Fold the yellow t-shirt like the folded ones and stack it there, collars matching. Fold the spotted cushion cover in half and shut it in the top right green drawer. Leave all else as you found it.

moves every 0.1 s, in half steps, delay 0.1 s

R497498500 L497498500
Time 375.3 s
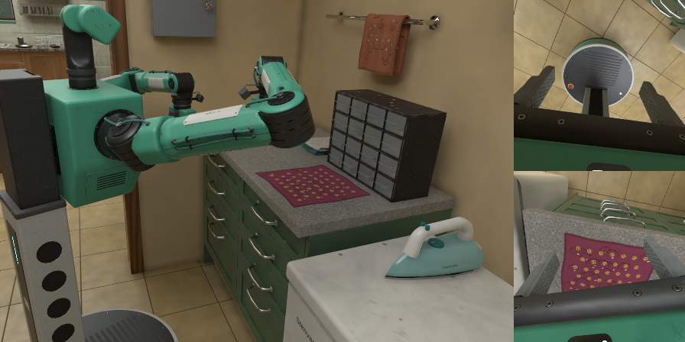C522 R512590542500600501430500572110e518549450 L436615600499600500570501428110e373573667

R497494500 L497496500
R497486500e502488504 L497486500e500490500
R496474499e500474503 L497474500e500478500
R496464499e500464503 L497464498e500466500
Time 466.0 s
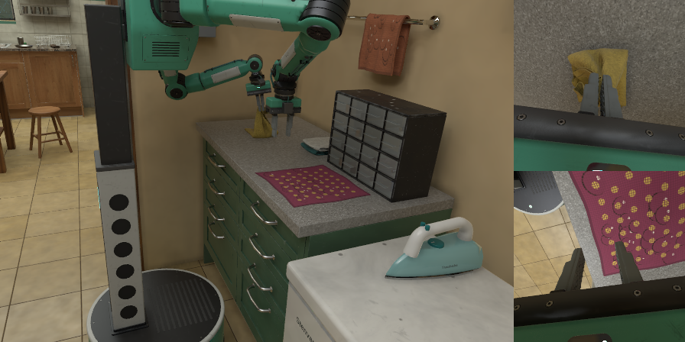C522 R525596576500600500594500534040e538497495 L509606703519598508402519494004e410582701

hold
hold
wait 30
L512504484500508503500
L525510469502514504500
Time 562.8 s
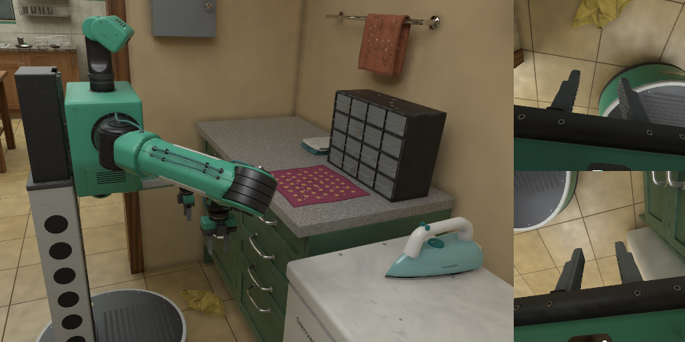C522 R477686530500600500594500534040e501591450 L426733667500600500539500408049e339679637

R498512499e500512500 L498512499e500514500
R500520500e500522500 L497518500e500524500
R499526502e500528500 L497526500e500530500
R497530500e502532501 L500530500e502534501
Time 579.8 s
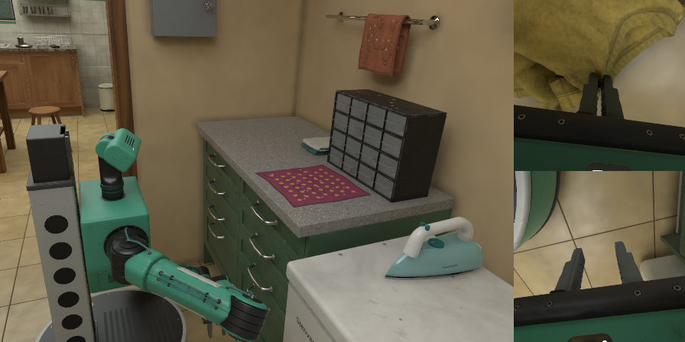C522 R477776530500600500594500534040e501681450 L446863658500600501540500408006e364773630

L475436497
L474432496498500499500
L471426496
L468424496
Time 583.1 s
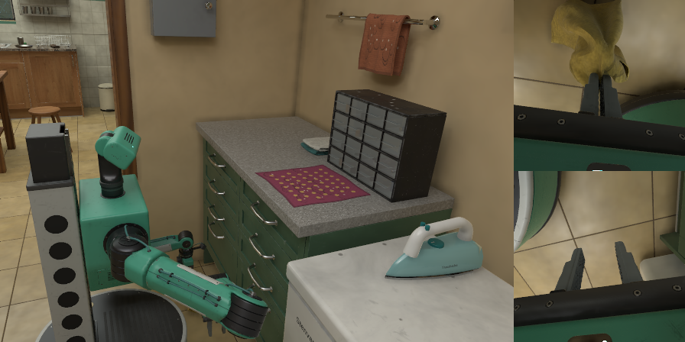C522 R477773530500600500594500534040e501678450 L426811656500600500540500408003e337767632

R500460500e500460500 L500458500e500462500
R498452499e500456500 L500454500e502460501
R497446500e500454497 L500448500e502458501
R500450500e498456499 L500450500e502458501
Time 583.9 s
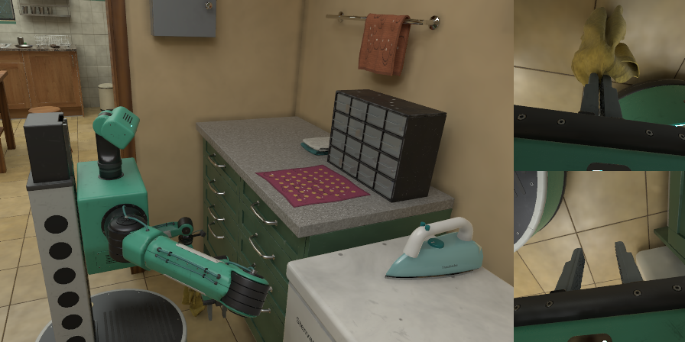C522 R477754530500600500594500534040e501660450 L426792655500600500540500408003e337749632

R498456499e500458500 L500456500e500458500
R498458499e502460501 L499458502e500458500
R499458502e502458501 L499458502e500458500
R499456502e502458501 L498456499e500458500
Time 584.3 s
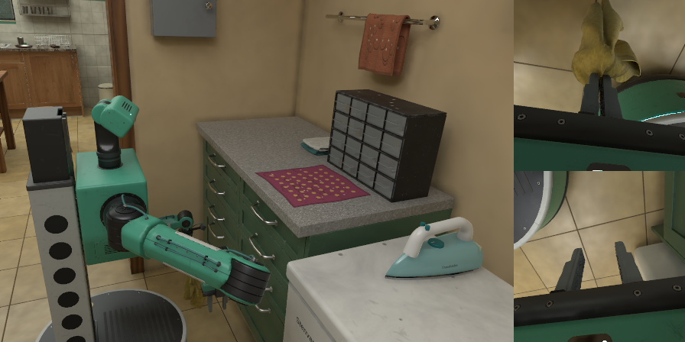C522 R477745530500600500594500534040e501651449 L426783656500600500540500408003e337740632

R500456500e500458500 L498456499e500458500
R498458499e500460500 L500460500e500458500
R498456499e500458500 L500458500e502458501
R500456500e502458501 L500456500e501458498
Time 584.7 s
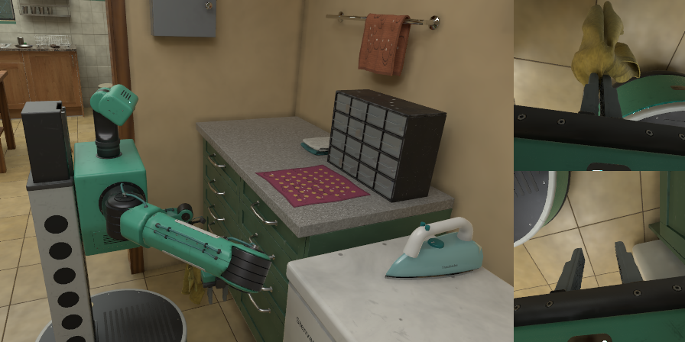C522 R477736530500600500594500534040e501642449 L426774656500600500540500408003e337731632

R500456500e502456501 L500454500e501458498
R497458500e500458503 L500456500e500458500
R497456500e502458501 L498456499e500458500
R498458499e500458500 L498458499e500458500
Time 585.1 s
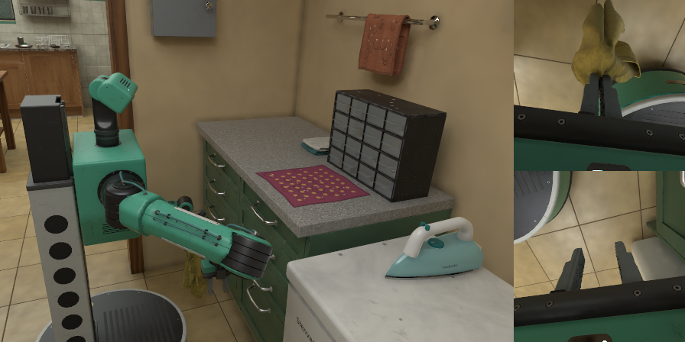C522 R477726530500600500594500534040e501632450 L426764656500600500540500408003e337721632

R500454500e500456500 L499456502e500458500
R500458500e502458501 L499458502e500458500
R499458502e502458501 L500458500e500458500
R497456500e500458500 L498456499e500458500
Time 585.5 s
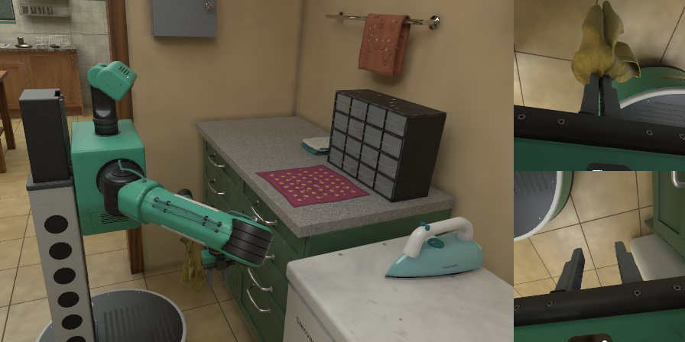C522 R477717530500600500594500534040e501623450 L426755656500600500540500408003e337712632

R498456499e500458500 L498456499e500458500
R498456499e500458500 L500456500e500458500
R500456500e500458500 L500456500e502458501
R499456502e500458500 L499456502e502458501
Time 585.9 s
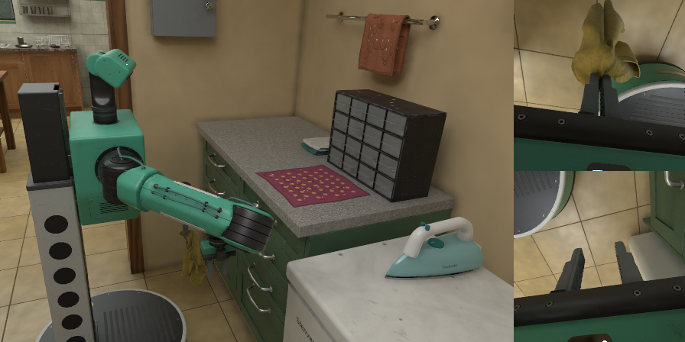C522 R477708530500600500594500534040e501614450 L426746655500600500540500408003e337703632

R497456500e502456501 L497456500e500458500
R498458499e502458501 L498458499e501460498
R498458499e500460500 L500458500e501460498
R498458499e500460500 L500458500e502458501
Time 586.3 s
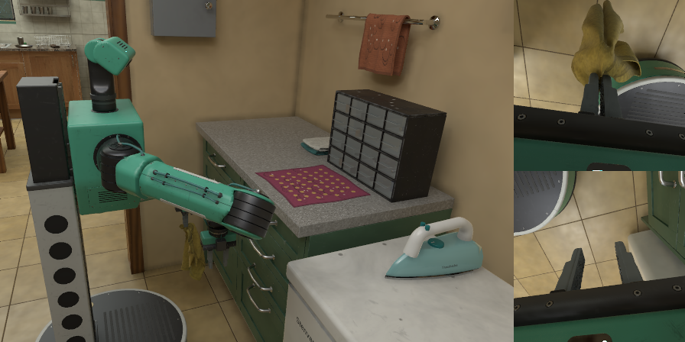C522 R477699530500600500594500534040e501604450 L426737656500600500540500408003e337694632

R499458502e502458501 L500458500e500458500
R499460502e502460504 L498462499e500458500
R498466499e502462504 L498468499e500458497
R498474499e500470503 L497474500e501468498
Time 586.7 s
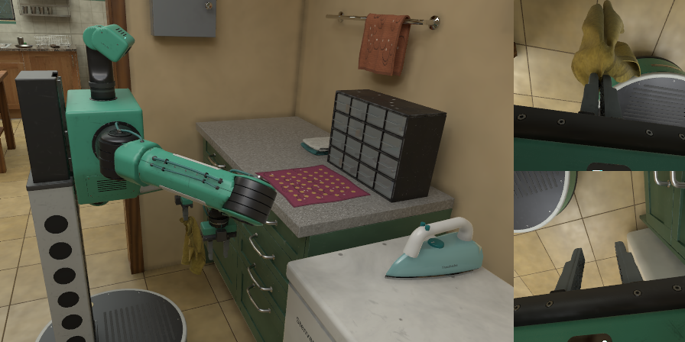C522 R477690530500600500594500534040e501596450 L426728655500600500540500408003e337684632

R497482500e500482503 L499480502e500480500
R497488500e500490500 L500488500e502492501
Le502498501
hold
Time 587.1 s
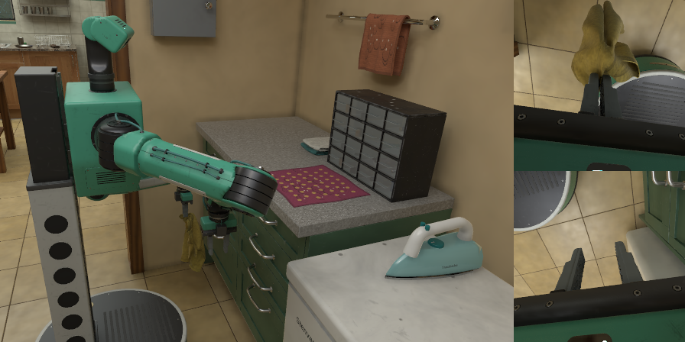C522 R477686530500600500594500534040e501591450 L426724656500600500540500408003e337679632

hold
hold
hold
hold
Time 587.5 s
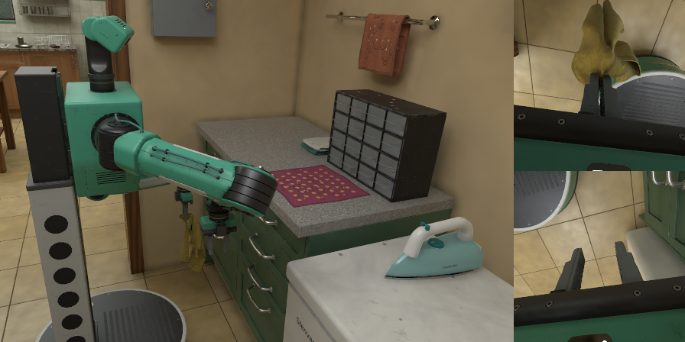C522 R477686530500600500594500534040e501591450 L426724655500600500540500408003e337679632

hold
L497496500
R498492499e500494500 L497492500e501494498
R498484499e500486500 L500484500e501486498
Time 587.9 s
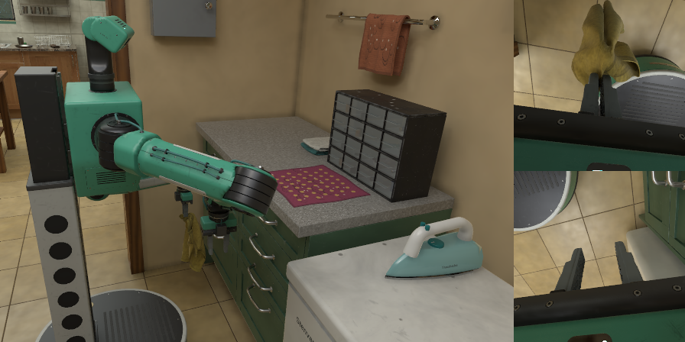C522 R477686530500600500594500534040e501591450 L426724656500600500540500408003e337679632

R497476500e502478501 L500476500e502478501
R499470502e500470503 L498470499e502470501
R500462500e502462501 L498462499e500464500
R498456499e500458500 L498456499e502460501
